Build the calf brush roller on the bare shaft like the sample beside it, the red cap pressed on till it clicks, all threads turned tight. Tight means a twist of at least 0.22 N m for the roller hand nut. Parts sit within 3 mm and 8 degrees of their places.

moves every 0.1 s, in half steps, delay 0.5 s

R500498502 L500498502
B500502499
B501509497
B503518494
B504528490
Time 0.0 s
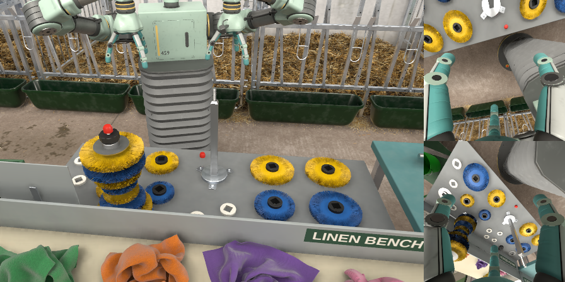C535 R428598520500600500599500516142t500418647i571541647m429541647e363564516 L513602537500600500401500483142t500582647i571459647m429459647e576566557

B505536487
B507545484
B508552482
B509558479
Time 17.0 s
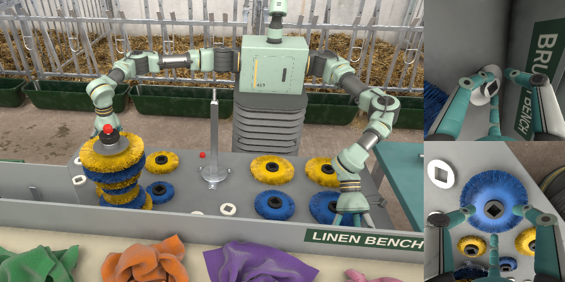C535 R398685511500600500599500512074t500455647i539522647m461522647e418625579 L603696405504569428546435440044t500529647i508496647m455474650e645637499

L490416512498508500500
L473394526500518500500e522434504
R502496502 L454386543500530500500e529432509
L437386556500542500500e530432512
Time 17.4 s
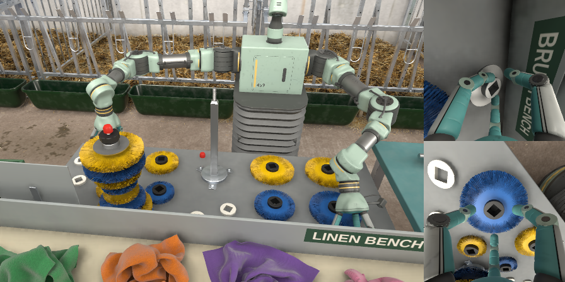C535 R398685511500600500599500512074t500455647i539522647m461522647e418625579 L602697405506570428544434439043t500529647i507497646m454476650e644637498

L426388564500548500500e532438516
L423390567500552502500e526438515
L421390569500552502500
L423390569500552502500
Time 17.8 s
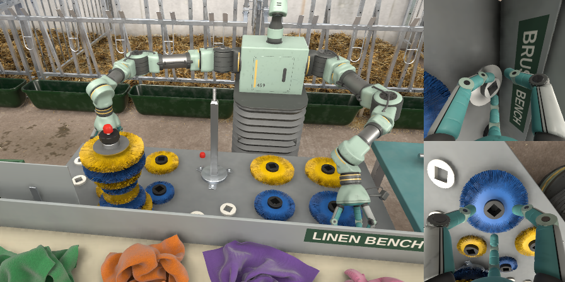C535 R398685511500600500599500512074t500455647i539522647m461522647e418625579 L601687406504570428542434438043t500529647i508496646m455474650e646631499

L421390569500552500500
L421390567500552500500
L419390567500554500500
L421390567500554500500
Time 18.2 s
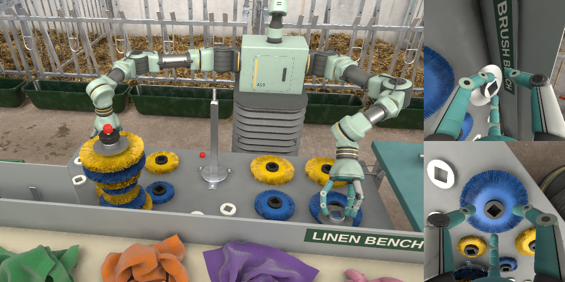C535 R398685511500600500599500512074t500455647i539522647m461522647e418624579 L590670415487570429526434430044t500529647i508496646m455474650e652620501

L421390569500554500500
L421390567502552500500
L419392567502552502500
L419392567502552502500
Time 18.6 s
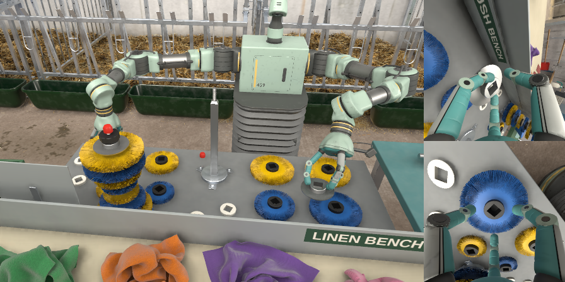C535 R398685511500600500599500512074t500455647i539522647m461522647e418625579 L577653425468569436506434426044t500529647i508496646m455474650e654611503

L419392567500552502500
L419390567500552500500
L419390567500552500500
L417394566500552500500
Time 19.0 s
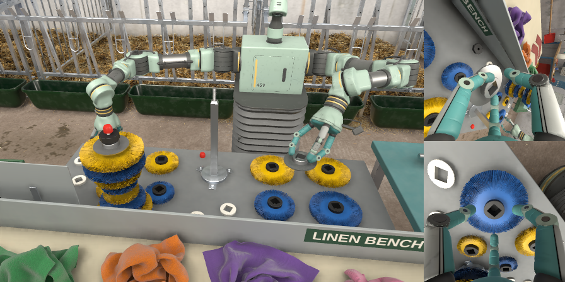C535 R398685511500600500599500512074t500455647i539522647m461522647e418625579 L563637436451570447484434427044t500529647i508496646m455474650e652604504

L417400568500552502500
L417412568500552502500
L414430572500552502500
L412450574500550502500
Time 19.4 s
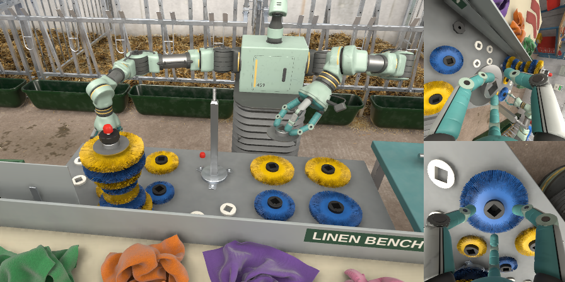C535 R398685511500600500599500512074t500455647i539522647m461522647e418625579 L550620446438570463465434434044t500529647i508496646m455474650e645597504

L409468577500548502500
L409484577500544500500
L409494577500542500500
L418500571500538500500
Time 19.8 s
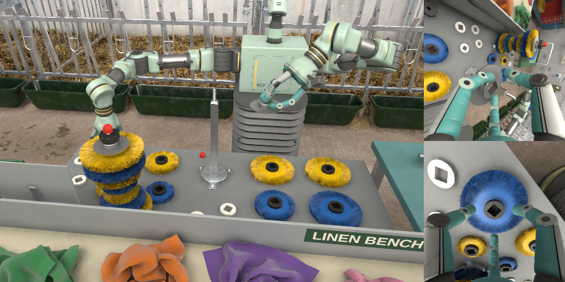C535 R398685511500600500599500512074t500455647i539522647m461522647e418625579 L536605457431570482448434446044t500529647i508496646m455474650e632590503

L433502559500532502500
L456502543500522502500
L477500526500512502500
hold
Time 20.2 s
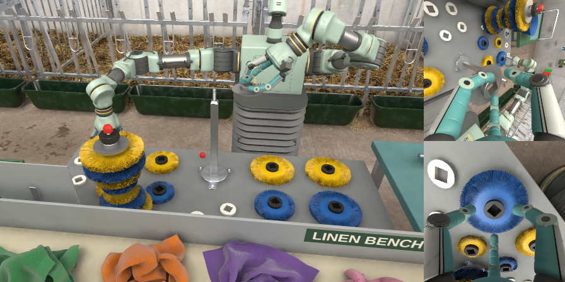C535 R398685511500600500599500512074t500455647i539522647m461522647e418625579 L522599469428570501435434462044t500529647i508496646m455474650e618587503

hold
hold
hold
hold
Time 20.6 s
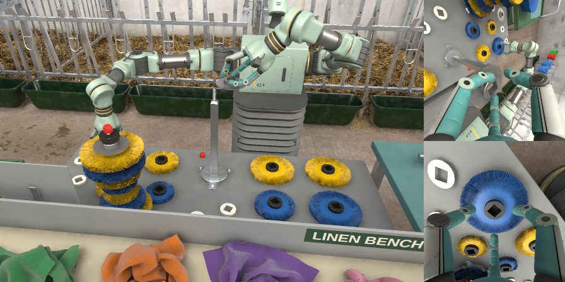C535 R398685511500600500599500512074t500455647i539522647m461522647e418624579 L510599479430570514429434474044t500529647i508496646m455474650e607587503

hold
hold
hold
hold
L506498503
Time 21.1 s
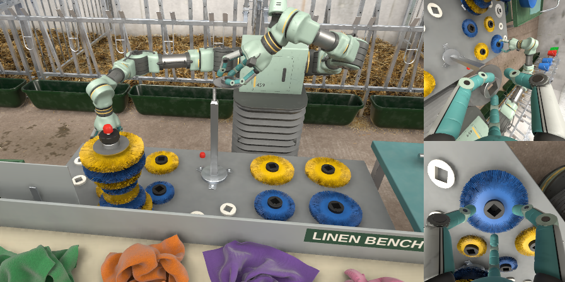C535 R398685511500600500599500512074t500455647i539522647m461522647e418624579 L508599480430569516429434476044t500529647i508496646m455474650e606588503

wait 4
L487500506502502500500
L472504509
L449510515504504501500
L436518519504504501500
L444536516504504501500
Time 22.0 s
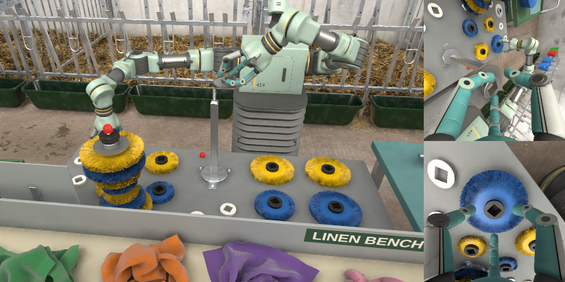C535 R398685511500600500599500512074t500455647i539522647m461522647e418624579 L509599480430569516429434476044t500529647i508496646m455474650e606588503

L463556512504502501500
L485574505
L497580504
L504572503
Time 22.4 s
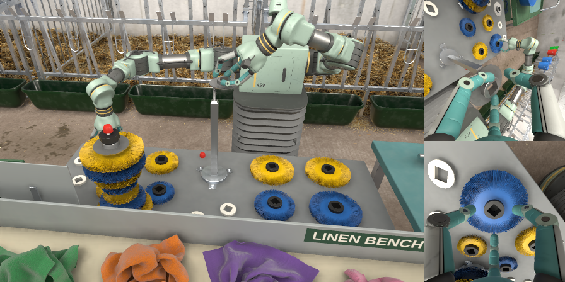C535 R398685511500600500599500512074t500455647i539522647m461522647e418624579 L504600481430569517429434476044t500529647i508496646m455474650e602588503

L503562505
L503558505
L503566505
L503588505
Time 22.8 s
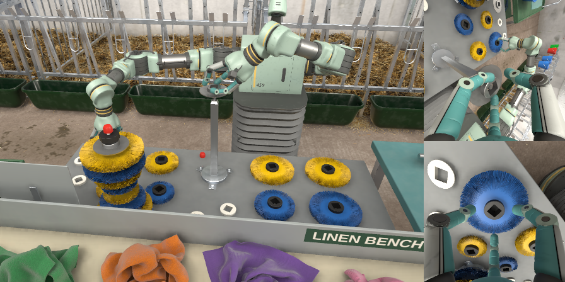C535 R398685511500600500599500512074t500455647i539522647m461522647e418624579 L497609482430569520429434476044t500529647i508496646m455474650e597593502

L503610505
L501628504
L501636504
L503640505
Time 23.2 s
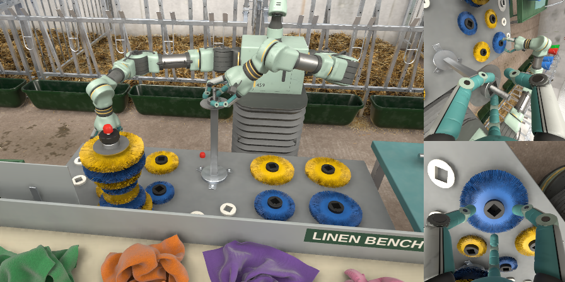C535 R398685511500600500599500512074t500455647i539522647m461522647e418624579 L497620482430569519429434475043t500529647i507497646m455474650e600600499

L503642505
L503642505
L501642504
L501642504
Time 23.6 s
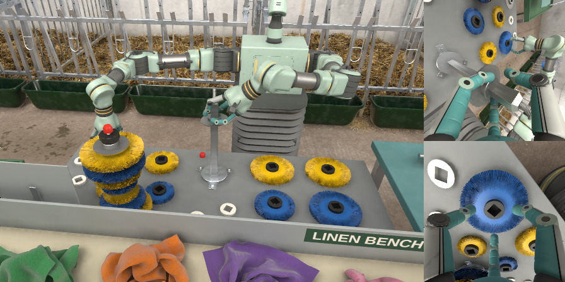C535 R398685511500600500599500512074t500455647i539522647m461522647e418624579 L497637482430569520429434475043t500529647i508497646m456474650e603609496

L501640504i494498498
L501632504
L501618504
L501592504
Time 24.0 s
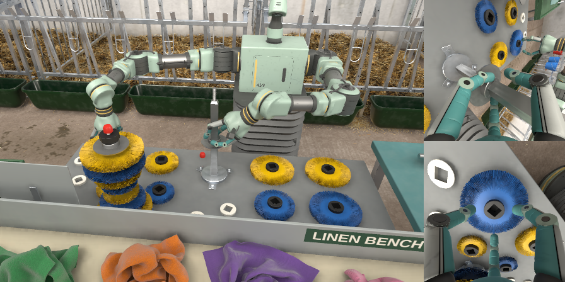C535 R398685511500600500599500512074t500455647i539522647m461522647e418624579 L497660482430568520429434475043t500529647i508497646m456474650e605623494

L501564504
L501536504
hold
hold
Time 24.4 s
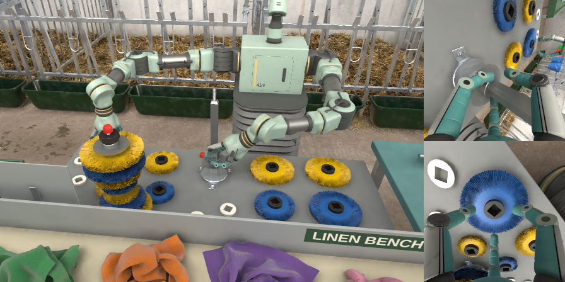C535 R398685511500600500599500512074t500455647i539522647m461522647e418624579 L497681482430569520429434476043t500529647i509497647m456474650e605638495

hold
hold
Li498499500m492496500
hold
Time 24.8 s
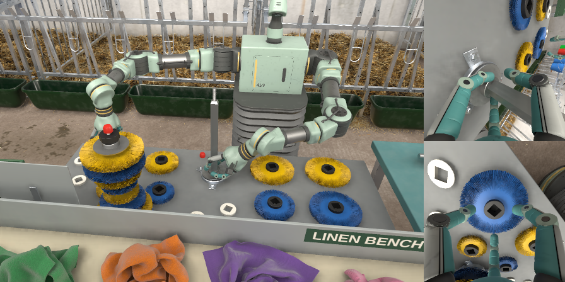C535 R398685511500600500599500512074t500455647i539522647m461522647e418624579 L497692482430568520429434475043t500529647i509497647m456474650e605646496

Lm493495499
Lm493495499
Lm494496499
Lm496498500
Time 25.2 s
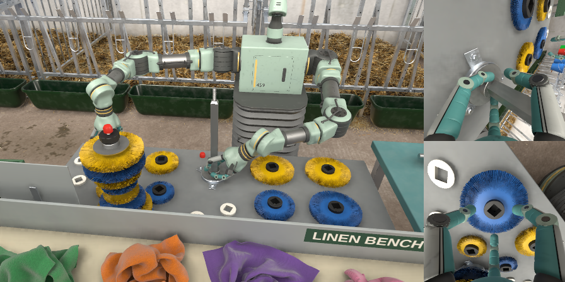C535 R398685511500600500599500512074t500455647i539522647m461522647e418624579 L497693482430569520429434475043t500529647i509497647m456474650e605646496

Lm497499500
Lm498499500
Li498499500m498499500
Lm498499500
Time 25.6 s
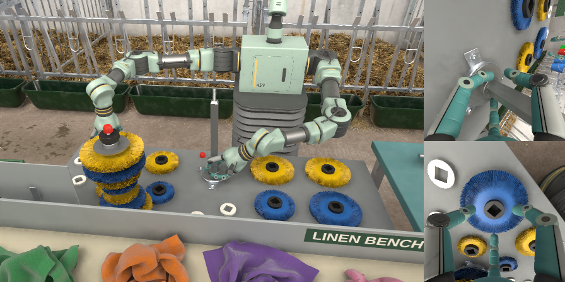C535 R398685511500600500599500512074t500455647i539522647m461522647e418624579 L497693482430569520429434475051t500529647i510497647m447469649e605646496

Lm498499500
Lm498499500
Lm498499500
Lm498499500
R502502502t500505500i495498500m505498500 L510496502m498499500
R504514503 L525490498m498499500
R504528503t500505500i495497500m505497500 L550478491
R504542501t500505500i495497500m505497500 L578460484
R504546501t500505500i495497500m505497500 L593436480
R502542500t500505500i495497500m505497500 L589408479m500500499
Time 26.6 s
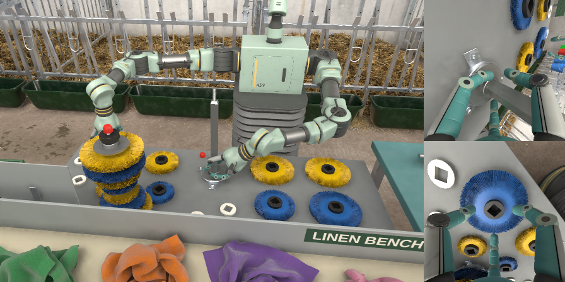C535 R398685511500600500599500512074t500455647i539522647m461522647e418624579 L497693483430569520429434475057t500529647i511496648m440465649e605646496

R502530502t500505500i495497500m505497500 L572384484m499500498
Rt500505500i495497500m505497500 L549366488
R502506502498500500500t500505500i495497500m505497500 L532356492
Rt500505500i499499500m505497500 L522352492
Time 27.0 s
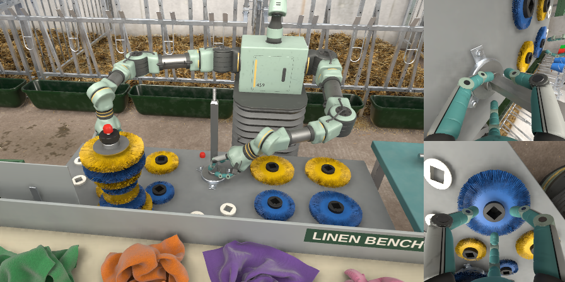C535 R398689511500600500599500512062t500460647i533519647m467519647e418626579 L503690481430569520429434475058t500529647i509496648m438464649e610645495

Rt500505499i493496498m507496498 L518350491m499500499
Rt500517494i479488491m520488491 L518350491
Rt500527488i467481481m531482481 L520350491
Rt500529485i465480477m535480477 L519352493
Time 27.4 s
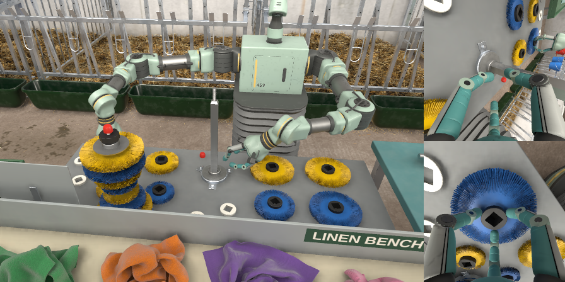C535 R398694511500600500599500512049t500467647i528516647m472516647e418627578 L515675478430568519429434475057t500528647i508495648m438464648e622635494

Rt500529486i466480478 L530356501
Rt500528487m534480478 L549368513
R502488502 L574396531
R502472502 L599438550
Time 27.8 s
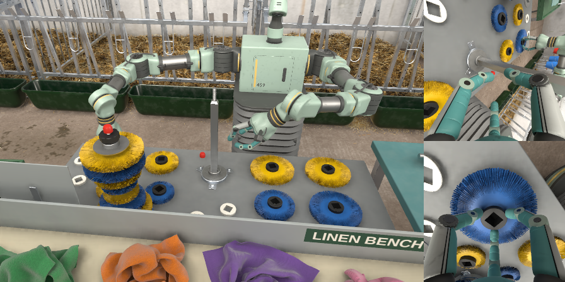C535 R398695511500600499599500512045t500469647i526515646m475515647e418628578 L518652477430569519429434475058t500529647i508495648m437464647e623622494

R508444501500496500500 L614478565
R518412499500492500500 L625506575
R538390495500484500500 L626520579
R561380489500472500500 L626528579e630526546
